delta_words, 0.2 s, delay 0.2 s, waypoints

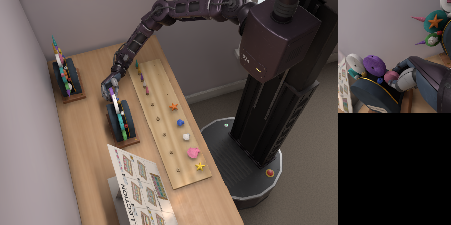R -224 1107 779, 31 22 -92, -94 -6 -33, 6, tips 13 31 104, 20 50 105, 4 49 105, -9 36 47, -18 35 43. Base. Camera 1215, 0 84 54, 100 0 0

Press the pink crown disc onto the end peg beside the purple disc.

R right 5 down 4 near 13 tipaway 0 close 6t501521490i498489496m500488495r501499500l501499501 B500500500
